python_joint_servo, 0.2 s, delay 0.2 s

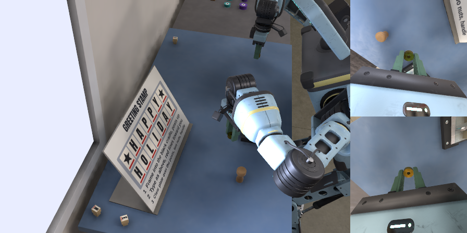R joints 127 52 -75 134 -73 101 -90, 358 -200 133, 0 1 -100, 11 99 1, 25. L joints 145 67 -98 126 106 -96 98, 398 297 132, 0 -1 -100, 62 -78 1, 25. Torso joints 348. Base. Camera 393 1177 1033, 16 -70 -69, -97 -24 2
right.servo_j([2.217, 0.911, -1.302, 2.340, -1.279, 1.767, -1.563])
right.gripper.move(0.025)
left.servo_j([2.532, 1.167, -1.705, 2.206, 1.855, -1.668, 1.716])
left.gripper.move(0.025)
torso.move(0.348)
base.move(0.000, 0.000, 0.000)

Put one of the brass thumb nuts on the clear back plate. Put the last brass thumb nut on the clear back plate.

right.servo_j([2.214, 0.917, -1.301, 2.339, -1.281, 1.766, -1.570])
right.gripper.move(0.013)
left.servo_j([2.532, 1.160, -1.706, 2.204, 1.856, -1.668, 1.720])
left.gripper.move(0.013)
base.move(-0.013, 0.021, 0.031)
